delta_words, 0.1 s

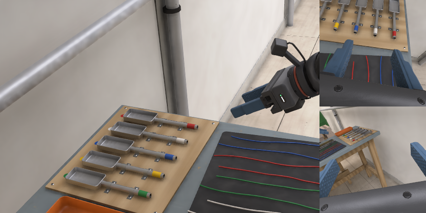R 493 406 1458, -86 7 -51, -51 5 86, 110. L 119 493 784, -78 52 36, 46 8 88, 59. Camera 1461, -6 52 85, 99 11 0

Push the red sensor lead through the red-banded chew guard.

R right 0 tipaway 0 L left 4 down 24 away 4 tipnear 1 ccw 4 tipright 7 close 15
